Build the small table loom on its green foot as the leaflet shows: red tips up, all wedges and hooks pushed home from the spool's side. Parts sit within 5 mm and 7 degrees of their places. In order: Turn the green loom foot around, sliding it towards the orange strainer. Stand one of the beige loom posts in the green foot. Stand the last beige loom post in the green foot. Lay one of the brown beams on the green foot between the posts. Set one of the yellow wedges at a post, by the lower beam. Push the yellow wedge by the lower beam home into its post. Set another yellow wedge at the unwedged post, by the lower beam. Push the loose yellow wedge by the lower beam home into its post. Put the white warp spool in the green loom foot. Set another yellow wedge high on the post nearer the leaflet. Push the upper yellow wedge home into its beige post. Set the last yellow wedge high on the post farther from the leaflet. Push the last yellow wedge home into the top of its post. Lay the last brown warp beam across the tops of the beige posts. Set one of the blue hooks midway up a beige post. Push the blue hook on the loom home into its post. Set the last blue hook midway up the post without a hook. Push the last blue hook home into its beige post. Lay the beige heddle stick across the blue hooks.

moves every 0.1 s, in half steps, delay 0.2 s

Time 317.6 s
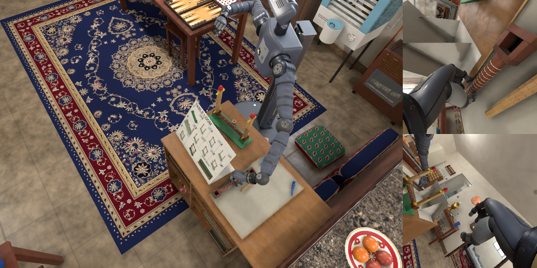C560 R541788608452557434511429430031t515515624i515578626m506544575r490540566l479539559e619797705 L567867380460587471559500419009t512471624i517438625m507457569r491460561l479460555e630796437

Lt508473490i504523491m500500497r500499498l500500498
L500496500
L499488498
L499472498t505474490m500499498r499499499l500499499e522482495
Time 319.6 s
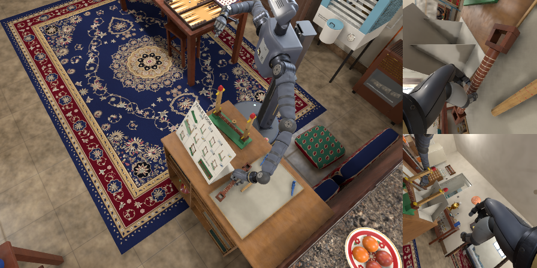C560 R541788608452557434511429430031t515515624i515578626m506544575r490540566l479539559e619797705 L567863380460587471559500419009t517471624i516438625m507455563r490458556l478458551e633795436

hold
L501504497t505475491i496524489
hold
Lt510476491i496524488
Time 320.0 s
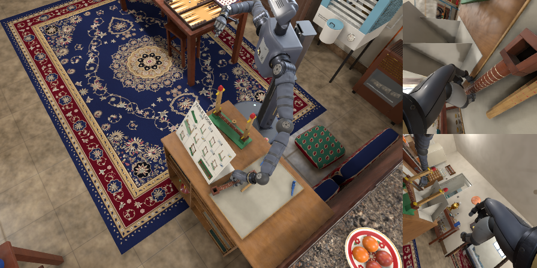C560 R541788608452557434511429430031t515515624i515578626m506544575r490540566l479539559e619797705 L567866380460587471559500419007t512470623i526440625m507455563r490457556l478458551e631797437

hold
Lt508480494i501519493
Lt499492498i502506499
Lt495499500i502499501
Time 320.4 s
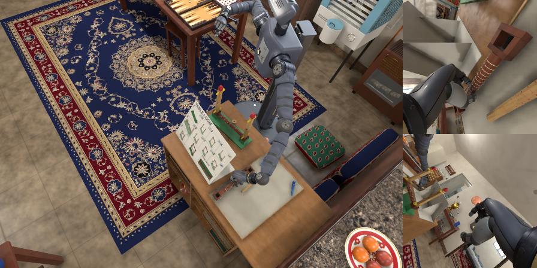C560 R541788608452557434511429430031t515515624i515578626m506544575r490540566l479539559e619797705 L567866380460587471559500419010t515472624i515439625m507455563r490457556l478458551e631797437

Lt495501499i502498500
Lt497502499i502497499
Lt499503499i501496499
Lt502508500i500490500m500501505r500502503l500502504
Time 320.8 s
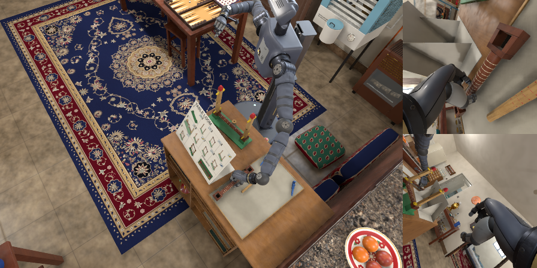C560 R541788608452557434511429430031t515515624i515578626m506544575r490540566l479539559e619797705 L567866380460587471559500419012t512473624i517436626m507455563r490457556l478458551e631797437

Lt502506501i498492501m500500506r500503504l500501503
Lt503504501m499500507r500502507l501502506
Li498499500m499500506
Lm500501505r500500504l500500503
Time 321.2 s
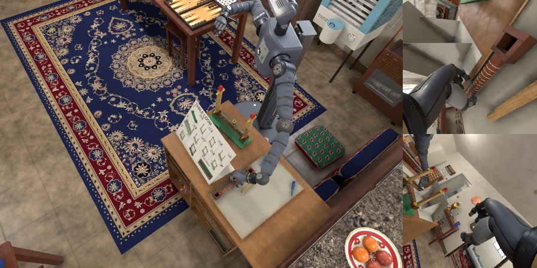C560 R541788608452557434511429430031t515515624i515578626m506544575r490540566l479539559e619797705 L567866380460587471559500419022t513479624i517428625m507456567r490459559l478460553e631797437

Lt501500500r500500502l500500502
Lm500500502r500500502l500500502
Lr500500502
hold
